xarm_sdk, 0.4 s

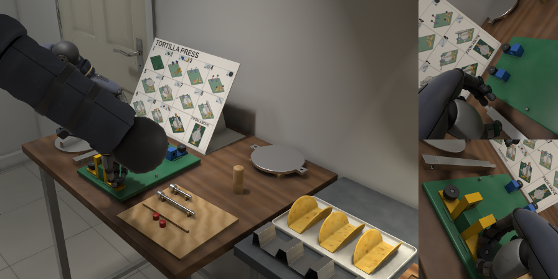R 408 -48 47, 0 0 -100, 82 57 0, 22, tips 15 26 124, 24 61 126, 7 64 126, -10 40 66, -21 39 59. L 512 142 132, 0 0 -100, -89 45 0, 31, tips 15 -24 124, 24 -70 126, 6 -70 125, -10 -41 65, -22 -39 60. Base. Camera -102 -989 699, 59 66 -46, 75 -66 0
right.set_servo_cartesian([408.4, -48.2, 47.2, -179.9, -0.1, 125.0])
right.set_gripper_position(191)
right.move_thumb(15.3, 25.7, 124.4)
right.move_index(24.2, 60.9, 126.1)
right.move_middle(6.8, 63.6, 126.3)
right.move_ring(-9.6, 40.1, 65.7)
right.move_little(-21.0, 38.8, 59.5)
left.set_servo_cartesian([511.7, 141.8, 132.4, 179.9, 0.3, -116.8])
left.set_gripper_position(277)
left.move_thumb(15.4, -23.7, 124.2)
left.move_index(24.0, -70.2, 125.5)
left.move_middle(6.3, -69.7, 125.3)
left.move_ring(-9.7, -40.6, 65.4)
left.move_little(-21.5, -39.4, 59.5)
base.move(0.0, 0.0, 0.0)

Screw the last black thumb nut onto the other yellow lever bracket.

right.set_servo_cartesian([407.2, -48.6, 47.0, -179.9, -0.1, 125.0])
right.set_gripper_position(21)
right.move_thumb(18.5, 60.0, 111.3)
right.move_index(21.7, 46.0, 119.8)
right.move_middle(5.1, 49.4, 118.3)
right.move_ring(-9.6, 40.1, 62.7)
right.move_little(-20.1, 38.8, 56.2)
left.set_servo_cartesian([511.2, 141.7, 132.7, 179.9, 0.3, -116.8])
left.move_thumb(15.6, -23.4, 124.4)
left.move_middle(6.1, -70.4, 125.1)
left.move_ring(-9.7, -40.6, 65.6)
left.move_little(-21.4, -39.2, 59.6)
